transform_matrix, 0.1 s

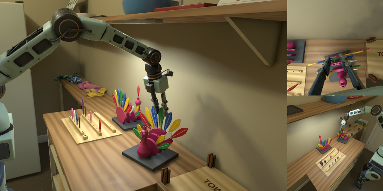R 720 -54 1069, 31 11 -94, 29 -96 -1, 36. Base. Camera 138 -910 1436, 47 84 -27, 87 -48 3
matrix: 0.905 0.292 0.310 0.720 0.272 -0.956 0.108 -0.054 0.328 -0.013 -0.945 1.069; gripper: 0.036
base: 0.000 0.000 0.000

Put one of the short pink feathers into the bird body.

matrix: 0.905 0.292 0.310 0.720 0.272 -0.956 0.108 -0.054 0.328 -0.013 -0.945 1.074; gripper: 0.045
